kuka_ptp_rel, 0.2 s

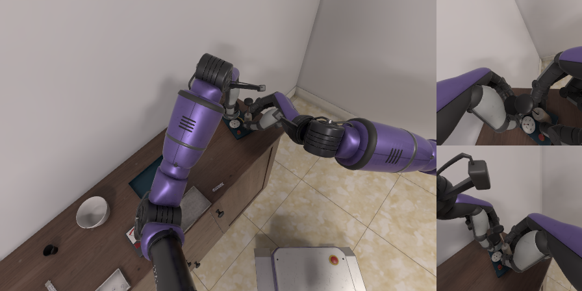R joints 61 2 -74 96 7 -74 122, 770 287 75, 25 70 -67, 94 -34 0, 22, tips 26 56 217, 42 104 219, 11 105 219, -18 75 98, -39 73 89. L joints 47 31 -25 103 32 -92 23, 857 362 69, 0 2 -100, -100 9 1, 68, tips 30 -32 218, 42 -126 219, 11 -126 219, -17 -71 106, -37 -70 95. Torso joints 393. Camera 251 346 747, 51 9 -85, -1 -99 -11

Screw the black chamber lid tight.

R: PTP_REL {A1 0.01, A2 -0.02, A3 -0.01, A4 0.05, A5 -0.03, A6 -0.07, A7 0.01}
R: GRIP(7.6)
L: PTP_REL {A1 1.18, A2 2.26, A3 0.76, A4 -4.10, A5 13.03, A6 4.43, A7 -17.87}
L: GRIP(52.6)
L: SET_ring({ring_x 0.1, ring_y -0.3, ring_z -1.6})
L: SET_little({little_x -0.6, little_y -0.4, little_z -1.4})
